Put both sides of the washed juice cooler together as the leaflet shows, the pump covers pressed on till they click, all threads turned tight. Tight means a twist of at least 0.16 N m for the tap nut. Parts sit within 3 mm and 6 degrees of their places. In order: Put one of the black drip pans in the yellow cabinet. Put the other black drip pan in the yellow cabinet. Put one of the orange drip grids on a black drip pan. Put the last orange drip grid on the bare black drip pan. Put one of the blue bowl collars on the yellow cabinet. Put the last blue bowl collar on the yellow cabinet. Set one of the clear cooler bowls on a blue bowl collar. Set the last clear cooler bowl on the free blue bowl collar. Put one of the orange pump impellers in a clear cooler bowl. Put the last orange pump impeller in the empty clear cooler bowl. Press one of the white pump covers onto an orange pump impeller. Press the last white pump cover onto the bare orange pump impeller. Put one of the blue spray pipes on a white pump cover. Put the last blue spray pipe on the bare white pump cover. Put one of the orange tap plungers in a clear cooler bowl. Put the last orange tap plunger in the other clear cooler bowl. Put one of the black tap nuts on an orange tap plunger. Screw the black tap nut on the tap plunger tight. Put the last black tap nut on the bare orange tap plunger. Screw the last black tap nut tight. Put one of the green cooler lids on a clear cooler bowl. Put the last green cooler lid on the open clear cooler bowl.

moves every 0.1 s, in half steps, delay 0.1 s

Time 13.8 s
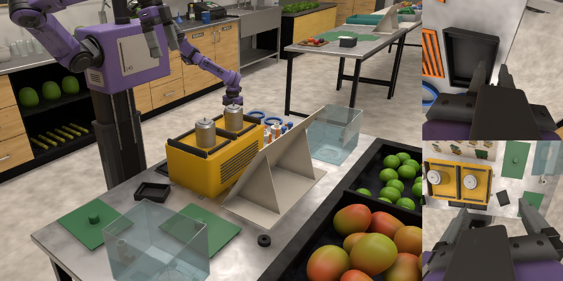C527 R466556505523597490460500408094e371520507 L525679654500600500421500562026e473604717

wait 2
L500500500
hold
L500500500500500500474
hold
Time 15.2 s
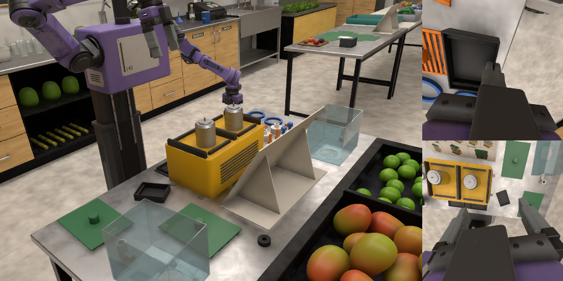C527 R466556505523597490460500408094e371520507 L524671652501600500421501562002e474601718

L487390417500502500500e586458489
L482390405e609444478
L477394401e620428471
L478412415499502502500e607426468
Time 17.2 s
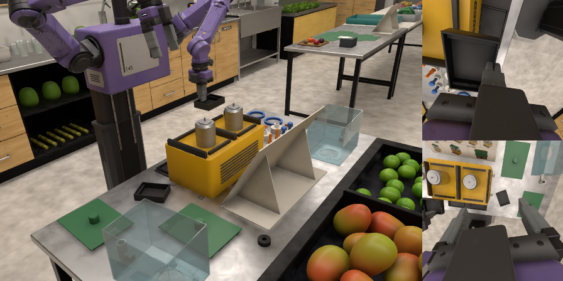C527 R465556504523597490460500408094e371520507 L484627591501600501424500564002e516526653

L451570495
L466598502499502502500e511538420
L478624504e515558410
L485638503e517578409
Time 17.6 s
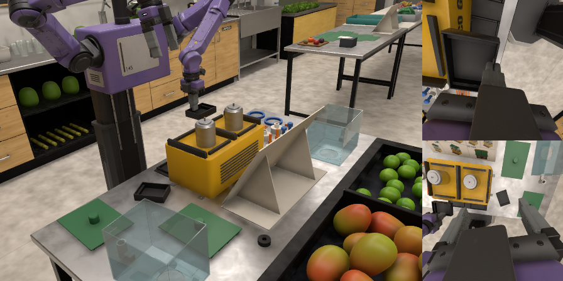C527 R466556505523597490460500408094e371520507 L478640591500600501424500565002e516530640

L490636502e515584418
L495624503e512584431
L497602503e509574447
L499580502e507560464
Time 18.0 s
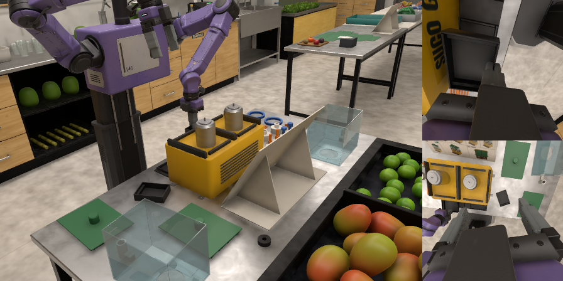C527 R466556504523597490460500408094e371520507 L476660591500600501424499565002e518543628

L500552500
L500528500
hold
hold
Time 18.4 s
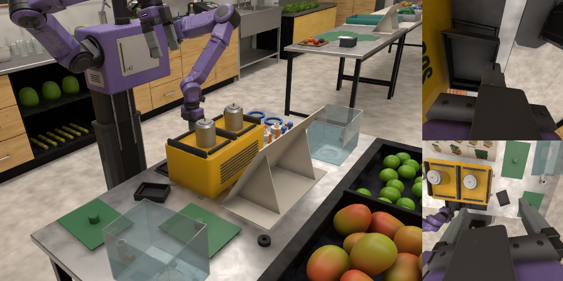C527 R466556504523597490460500408094e371521507 L476667591500600500424500565002e519548626

hold
L504506495
L509516492
L509532492
L508544494
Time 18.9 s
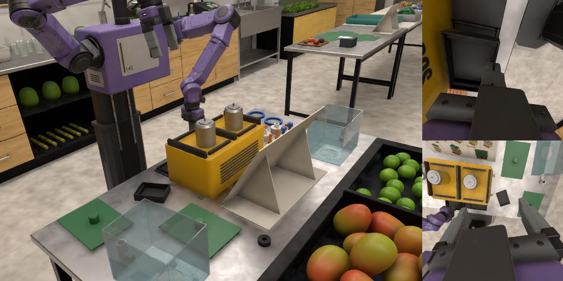C527 R466556505523597490460500408094e371521507 L477668591500600500424500565002e519549625

L503546497
L501542498
L498534499
L500528500
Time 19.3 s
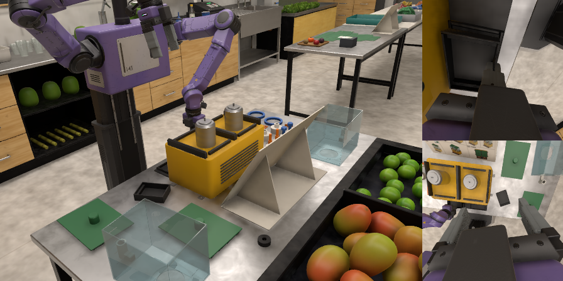C527 R466556505523597490460500408094e371520507 L478675590500600500424500565002e518555622

hold
hold
hold
hold
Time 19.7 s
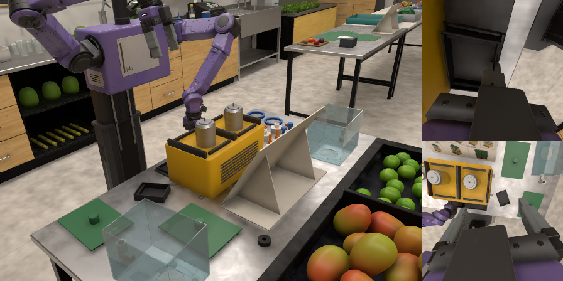C527 R466556505523597490460500408094e371520507 L478678590500600500424500565002e518557621

R500500500500500500460 L500502500500502500538
R500500500500500500460
R500500500500500500460
R500500500500500500465
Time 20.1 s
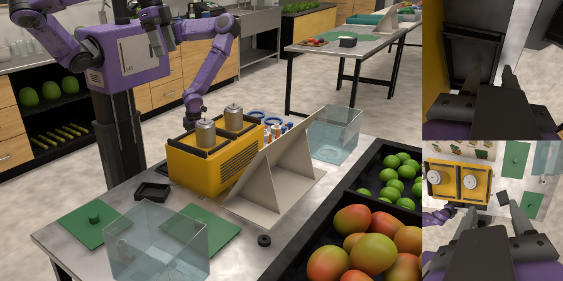C527 R466556505523597490460500408052e371521507 L478678590500600500425500566040e518557621

hold
hold
R496508502 L499490502
R488522505 L500472500e505482515
R477546509 L502452501500498500500e506464524
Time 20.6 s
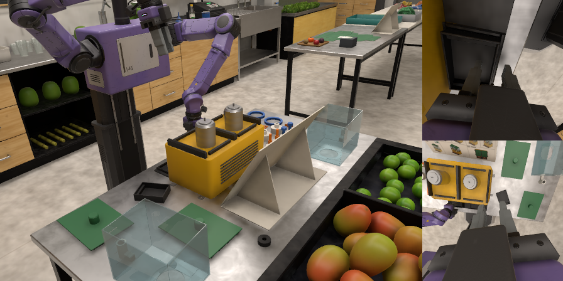C527 R465557505523597490460500408026e370521507 L478678590500600500425500566040e518556622

R464570514500500503500 L507434504e505446534
R453594518502498504500 L520428517499492502500
R443610520502496507500 L541428532499484502500
R438620523503494508500e450554473 L563438549499468502500
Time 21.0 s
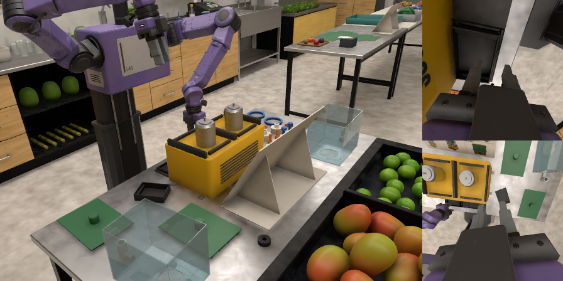C527 R460568507522597491460500408026e364526504 L479668591500600500423500564040e520547629

R437626525503492508500e453562472 L583448563497450503500
R439630524505492510500e460562473 L595460571496436502500
R446632520504492511500e468560475 L600472571496428502500
R457636516504492511500 L602482569496424502500
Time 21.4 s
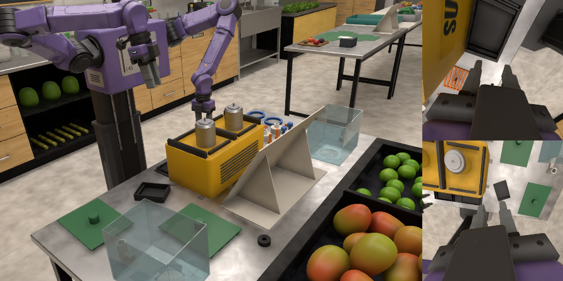C527 R451588510518598493464500407026e357535500 L492660600499600498410500543040e523540649

R468638512504492511500 L606488567496424502500e494496629
R477642509504492511500 L607492566494422500500e488502624
R482642506504492511500 L610494566494422500500e483506615
R485644505504492511500 L610496566496422499500e479506601
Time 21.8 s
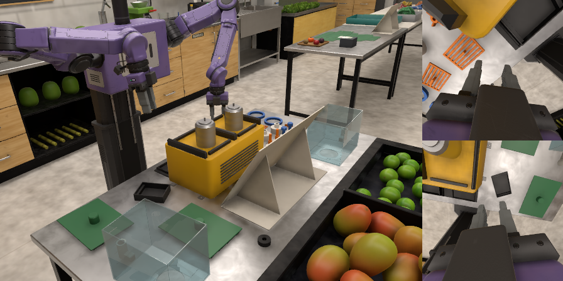C527 R446609512512599496468500405026e358542497 L509657610500600494400500503040e522539669

R488642505504492511500 L611496564496422499500
R489644504504492511500 L612498563495422496500
R490644502502492510500e555540482 L614502564495422496500e479508561
R493642502502494510500e558546484 L615508565495424496500e485512548
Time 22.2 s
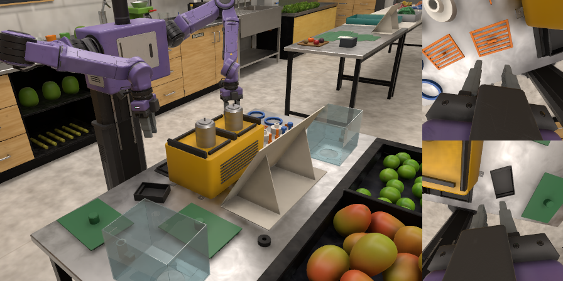C527 R444632513505600498472500404026e366548494 L526657620503600491407500463040e518540682

R493642502502494507500 L617516567495424496500e490518536
R496632502502494507500 L612526563495434496500e499524523
R499620502 L602538556498446496500e506532511
R500600500 L580544545500464497500
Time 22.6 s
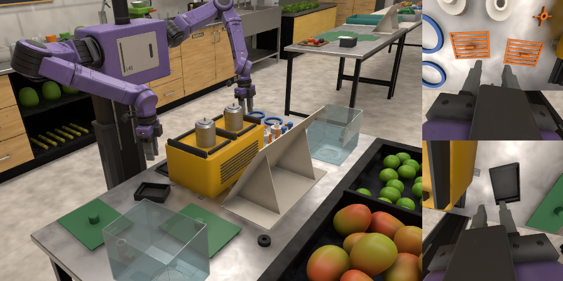C527 R443654513500600500475500403026e375555491 L544659629508599491429499430040e518544687

R500578500 L553548530
R498552499 L530538518501490498500
R498528499 L513524509
hold
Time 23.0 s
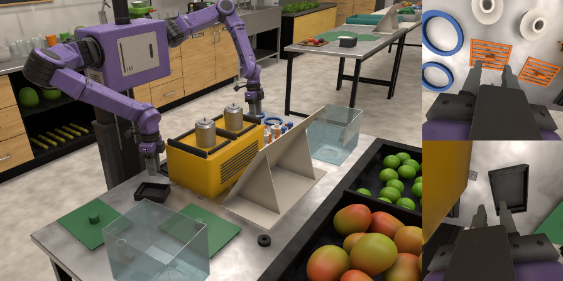C527 R443666513500600500476500403026e380560491 L552666634510599492438500422040e520548685

L502504501498500499500
hold
hold
hold
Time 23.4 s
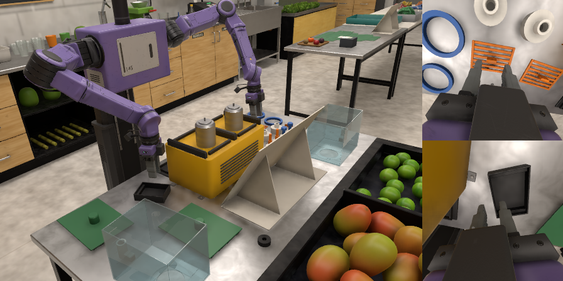C527 R442667513500600500476500403026e380560491 L553667634510599492438500422040e520549685

R501510498
R503522497
R501540496
R500552497
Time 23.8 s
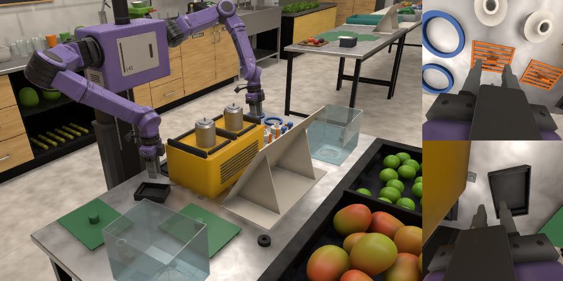C527 R443668513500600500476500403026e381561491 L553667634510599492438500422040e520549685

R500552500
R500546500
R500536500e513524500
R500528500e507522501
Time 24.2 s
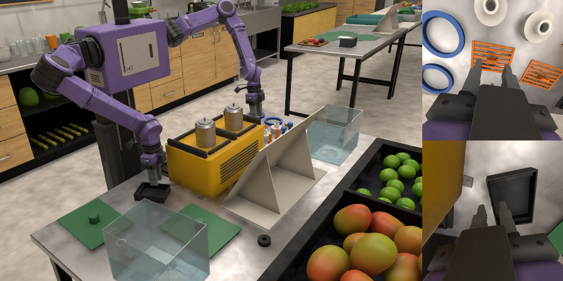C527 R443676513500600500476500403026e385565491 L553667634510599492438500422040e520549685

R500518500
hold
hold
hold
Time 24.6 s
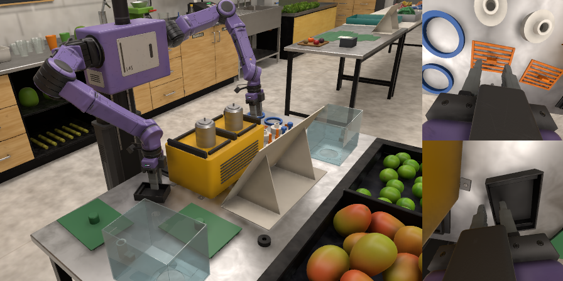C527 R443679513500600500476500403026e385567491 L553667634510599492438500422040e520549685

hold
R500500500500500500474
hold
hold
hold
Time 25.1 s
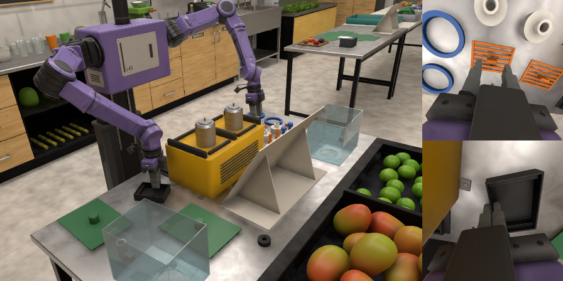C527 R443679513500600500476500403002e385567491 L553667634510599492438500422040e520549685

R499490502
R496472502
R485454511
R469444521
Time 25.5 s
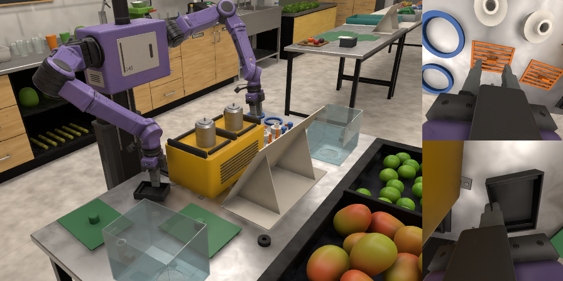C527 R442676513501600500476500403002e383565491 L553667634510599492438500422040e520549685

R451444545
R438452568e452478498
R438464597502494501500e472488499
R445474622502484501500e509496502
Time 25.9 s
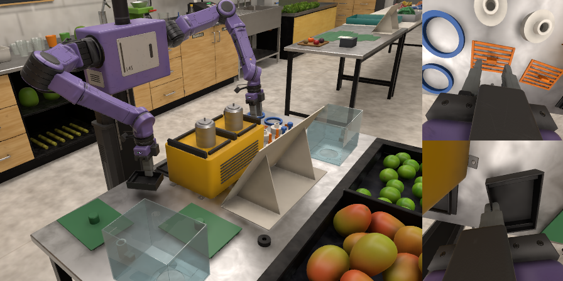C527 R434668522501600500476500403002e376561491 L553667634510599492438500422040e520549685

R460482629502466501500e541502504
R476484622499446502500e566504507 L500500500
R494482608500432500500e577502511
R510478596502424501500
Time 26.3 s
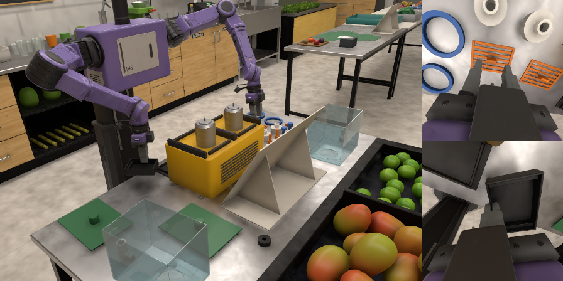C527 R430666541500600499500499400002e384561491 L553667634510599492438500422040e520549685

R532474583502422501500
R549474572502420501500
R565476559500420500500e590490533
R573480550501422498500
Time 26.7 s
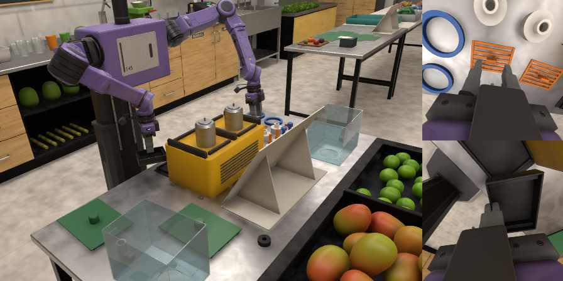C527 R436662553499600500541500409002e399558495 L553667634510599492438500422040e520549685

R571492540501430498500
R563510531501440498500
R550528522500454500500
R534540513500468500500
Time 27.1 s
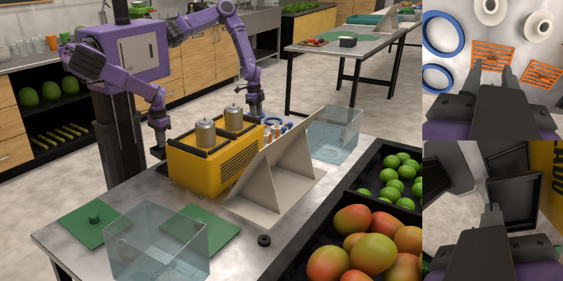C527 R447662558499600500570500429002e410560500 L553667634510599492438500422040e520549686

R519538509
R507526504
Re502518501
R500504500
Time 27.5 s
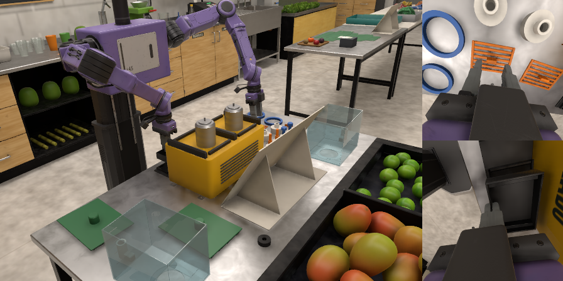C527 R449667559499600500575500434002e413563501 L553667634510599492438500422040e520549686

hold
hold
hold
R504506495501498498500
R508516491
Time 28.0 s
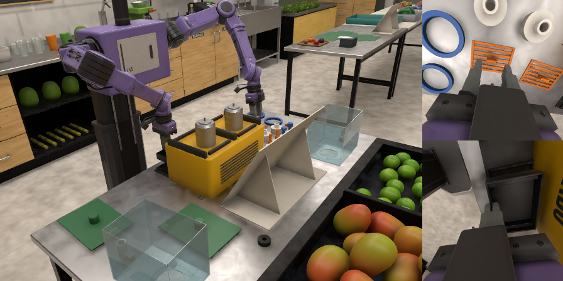C527 R449667559499600500575500434002e412564501 L553667634510599492438500422040e519549686

R509530489
R507542492
R503546497
R498542499
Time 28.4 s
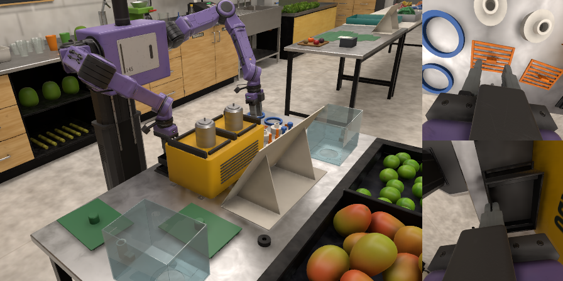C527 R450673558500600501576501435002e413568501 L553667634510599492438500422040e519549686

R500534500e502528501
R500526500
R500518500
hold
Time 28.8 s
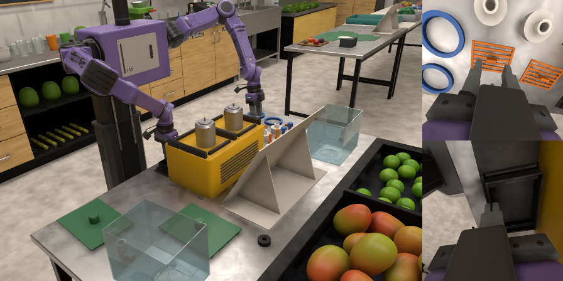C527 R450678558500600501576500435002e414572502 L553667634510599492438500422040e519549686

hold
hold
R500502500500500500528
hold
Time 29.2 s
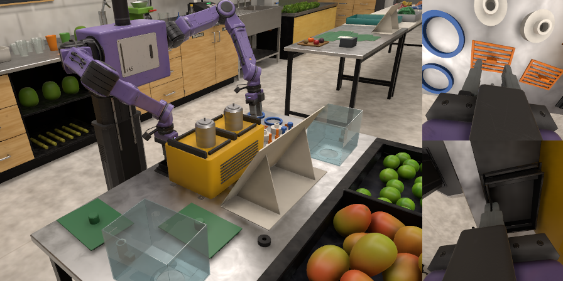C527 R450678558500600500576500435010e414572502 L553667634510599492438500422040e519549686

hold
hold
R500496500
R500482500 L500508503498500496500
R500468500 L500518503495498493500
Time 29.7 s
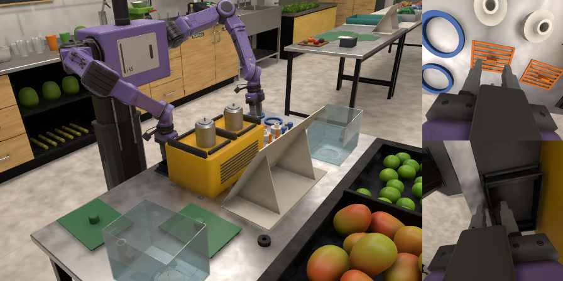C527 R450678558500600500576500435030e414572502 L553667634510599492438500422040e519549686

R500458500 L502532501490498487500
R499458502 L503540500486498483500
R500470500 L501546498487500484500
L500548497491500489500
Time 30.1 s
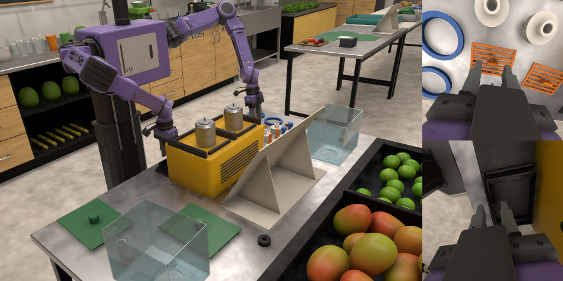C527 R450672558500600500576500435030e413567501 L553672634517598487439500421040e520552686

L500544497
L498536499
R498498499 L500524500
hold
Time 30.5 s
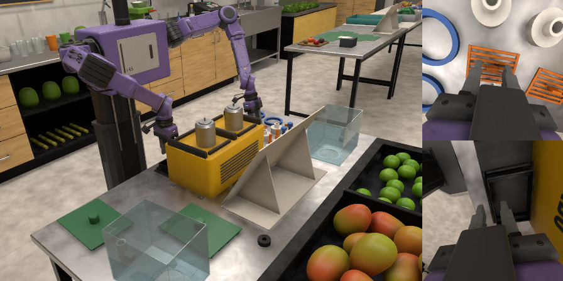C527 R450671558500600500576500435030e413566501 L553679634520597484439500421040e522556685

hold
hold
hold
L500500500500500500460
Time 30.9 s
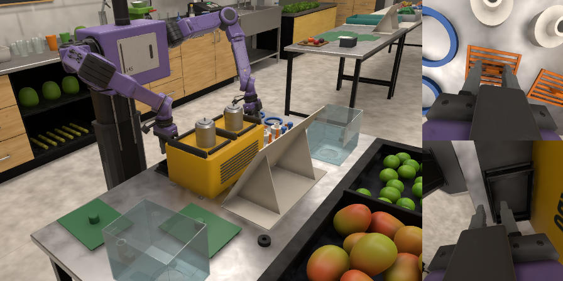C527 R450671558500600500576500435030e413566501 L553680634520597484439500421040e522557685

hold
hold
hold
R498500499 L498496499
R492492488 L497482500
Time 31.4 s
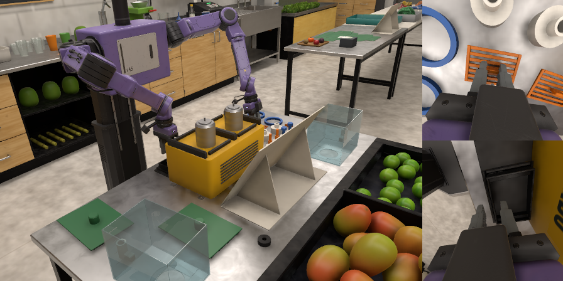C527 R450671558500600500576500435030e413566501 L553680634520597484439500421023e522557685

R484482473e466486481 L493464502
R471466448500498500500e434476467 L479450506
R459452428 L458442509e467468548
R451442407500496500500 L433448508e464472551
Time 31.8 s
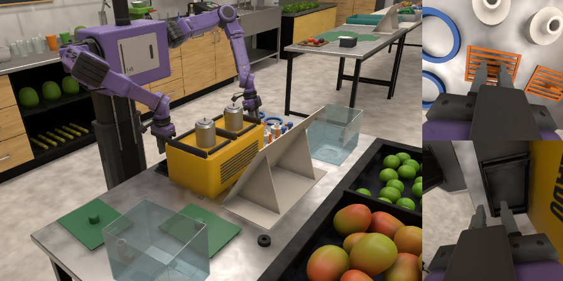C527 R447667551500600500576500435030e405563497 L551673635520597484439500421023e519553689

R447436393 L411458502e466476545
R450434386500496500500 L391476485500502500500e476498537
R456432380500496500500 L380490465e484528534
R467432376500494500500 L375500443502504501500
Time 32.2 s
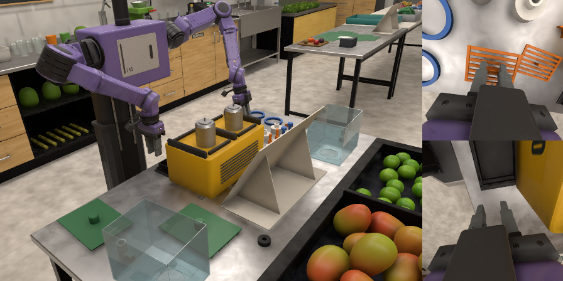C527 R439656534501600500578500437030e382556492 L536668634520597484438500421023e514552696

R475432373 L379504430e510572506
R482432371499494502500 L385502419500502500500e537548458
R486434369 L391498412e557520406
R489438366500494503500 L392492402497502500500
